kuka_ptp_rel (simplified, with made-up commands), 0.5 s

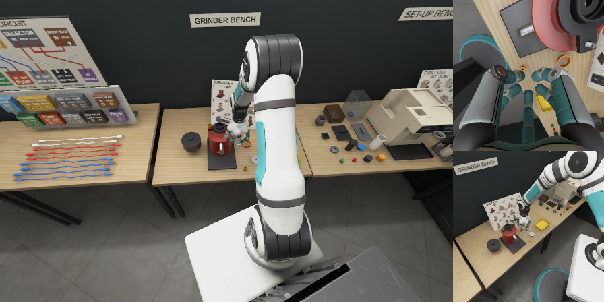R joints 17 39 107 0 34 78, 552 -149 225, 0 0 -100, -8 -100 0, 27, tips 0 -24 146, 21 -7 145, 12 17 145, -12 16 145, -21 -6 145. Torso joints 831. Base. Camera 8 156 1007, 53 -24 -82, -41 -91 0

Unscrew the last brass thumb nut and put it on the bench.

PTP_REL {A1 -7.59, A2 5.20, A3 -16.95, A4 -0.04, A5 11.88, A6 54.79}
GRIP(32.9)
SET_thumb({thumb_x 0.0, thumb_y 2.0, thumb_z 0.2})
SET_index({index_x -1.6, index_y 0.0, index_z 1.0})
SET_middle({middle_x 0.1, middle_y -0.5, middle_z 1.0})
SET_ring({ring_x -0.8, ring_y 0.5, ring_z 1.2})
SET_little({little_x 1.6, little_y -0.1, little_z 0.1})
